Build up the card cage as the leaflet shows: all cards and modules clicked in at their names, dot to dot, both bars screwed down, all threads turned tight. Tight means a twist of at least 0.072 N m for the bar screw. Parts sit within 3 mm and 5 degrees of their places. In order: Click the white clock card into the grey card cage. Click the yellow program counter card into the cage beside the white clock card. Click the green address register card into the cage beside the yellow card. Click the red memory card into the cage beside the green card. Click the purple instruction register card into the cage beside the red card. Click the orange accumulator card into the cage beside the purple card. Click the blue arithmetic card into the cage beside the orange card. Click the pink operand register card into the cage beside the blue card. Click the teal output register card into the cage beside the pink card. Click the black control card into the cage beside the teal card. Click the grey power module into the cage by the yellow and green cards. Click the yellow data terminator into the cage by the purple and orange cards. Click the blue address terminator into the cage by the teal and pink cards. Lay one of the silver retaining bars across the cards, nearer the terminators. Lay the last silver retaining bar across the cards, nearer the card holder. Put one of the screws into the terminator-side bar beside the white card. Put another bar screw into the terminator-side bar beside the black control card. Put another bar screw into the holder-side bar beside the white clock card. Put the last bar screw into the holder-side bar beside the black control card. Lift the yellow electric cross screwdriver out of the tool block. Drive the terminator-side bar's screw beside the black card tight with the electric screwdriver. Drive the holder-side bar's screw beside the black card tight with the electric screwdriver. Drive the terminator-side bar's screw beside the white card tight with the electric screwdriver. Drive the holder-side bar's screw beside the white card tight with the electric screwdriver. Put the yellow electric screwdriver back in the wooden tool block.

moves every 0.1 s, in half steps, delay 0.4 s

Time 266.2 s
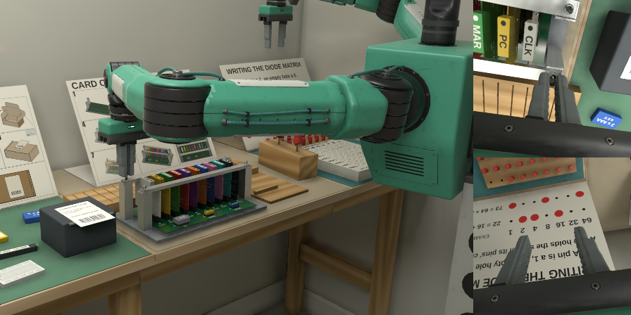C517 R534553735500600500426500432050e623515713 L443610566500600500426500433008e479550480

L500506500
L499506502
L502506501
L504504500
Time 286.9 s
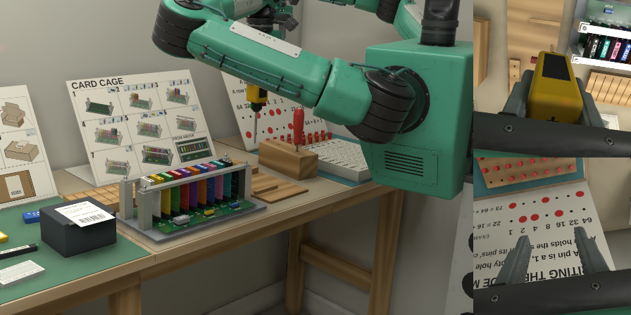C517 R534553735500600500426500432050e623515713 L515565617500600500425500434042e476523535

L500502496
hold
hold
hold
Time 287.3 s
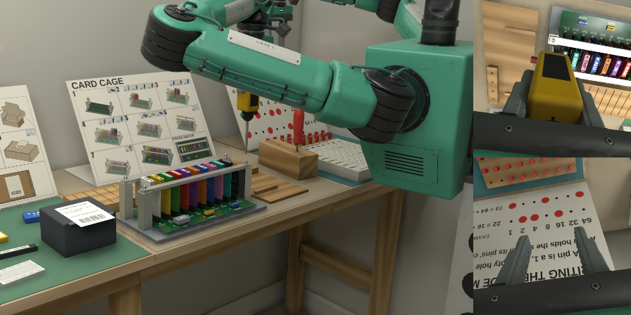C517 R534552735500600500426500432050e623515713 L510567602500600500426500433042e474527518

hold
L503498499
hold
hold
hold
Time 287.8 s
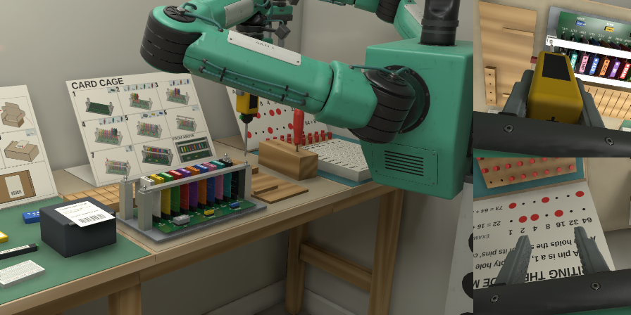C517 R534553735500600500426500432050e623515713 L510567602500600500426500433042e474527518

L504500497
L504504497
L503508499
L503510499
L504510497
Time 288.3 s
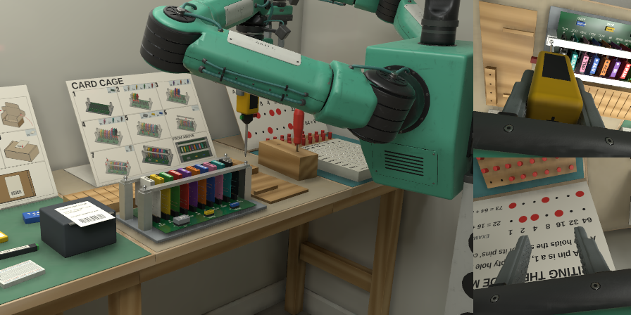C517 R534553735500600500426500432050e623515713 L510568602500600500426500433042e474527518

L502510496500502500500
L501510498
L501510498
L501512498
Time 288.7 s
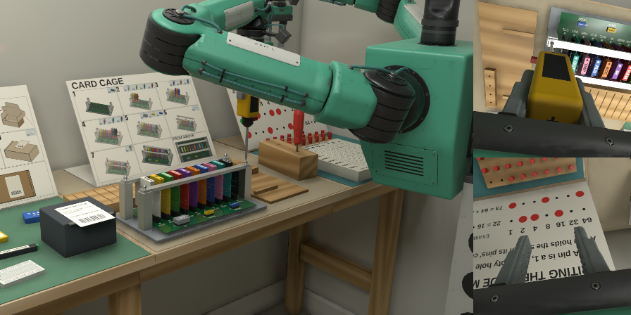C517 R534553735500600500426500432050e623515713 L510570602500600500426500433042e473528518

L501510498501502498500
hold
hold
hold
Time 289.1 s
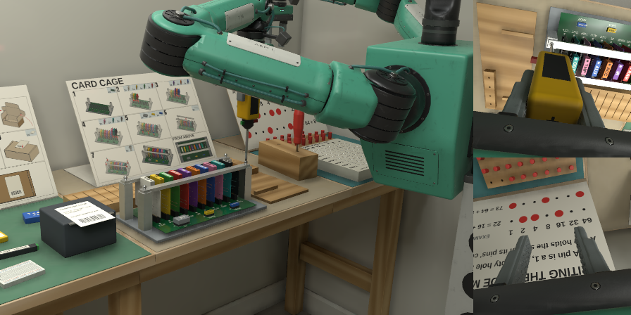C517 R534552735500600500426500432050e623515713 L510571602500600499425499433042e473529518

L501508498
L501508498500502500500
hold
L501508498
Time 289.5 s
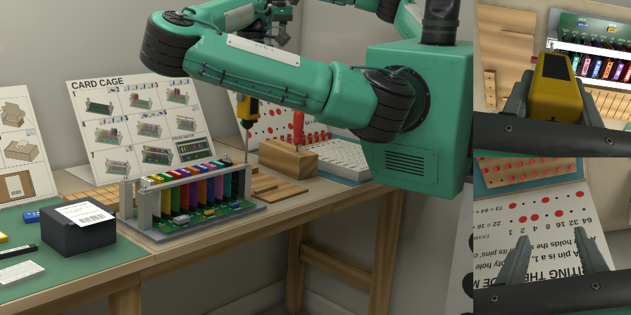C517 R534553735500600500426500432050e623515713 L510571602500600499425500434042e473529518

L501510498
hold
L501508498500502500500
hold
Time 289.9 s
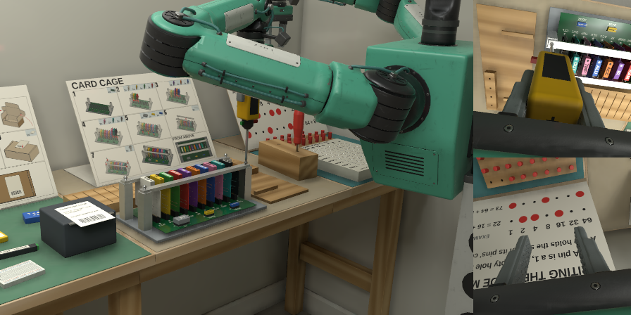C517 R534553735500600500426500432050e623515713 L510571602500600499424500435042e473529518

L501510498
hold
L501508498501502498500
hold
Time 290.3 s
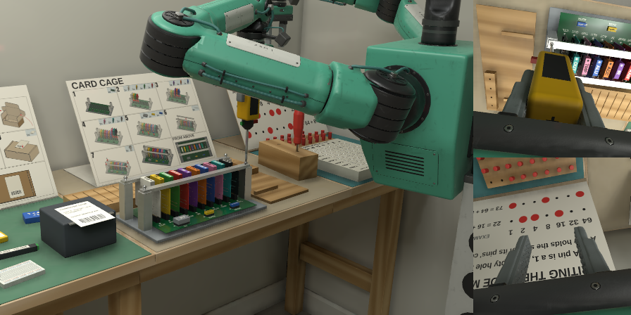C517 R534553735500600500426500432050e623515713 L510571602500600499424499435042e473529518

L501510498
hold
L501508498502502501500
L501508498
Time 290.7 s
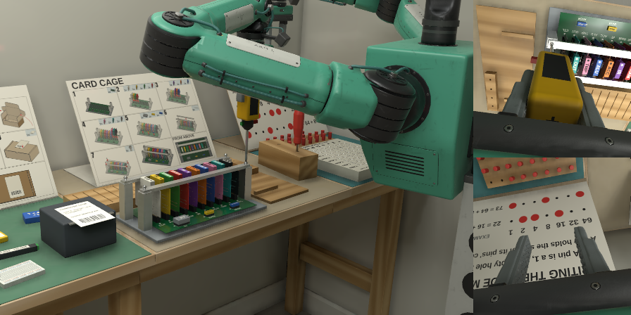C517 R534553735500600500426500432050e623515713 L510572602500600499423500436042e473529519

L501510498
hold
L501508498500502500500
hold
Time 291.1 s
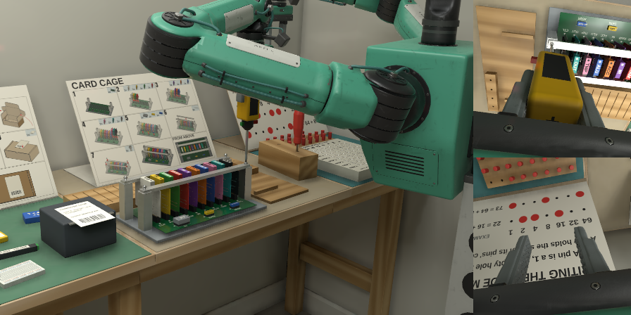C517 R534553735500600500426500432050e623515713 L510572602500600499423500436042e473530518

L501510498
hold
hold
L501508498501502498500
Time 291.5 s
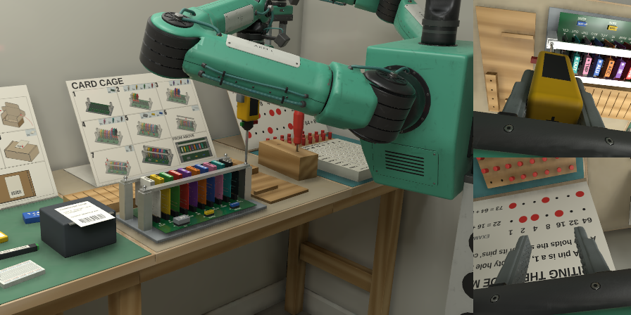C517 R534553735500600500426500432050e623515713 L510572602500600499422500437042e473530519

hold
L501508498
L503508499502502501500
hold
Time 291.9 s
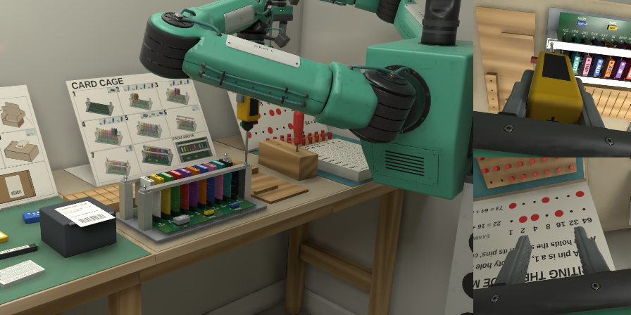C517 R534552735500600500426500432050e623515713 L510572602500600499422500437042e473530519

hold
L500510500
L501498498500500500500
hold
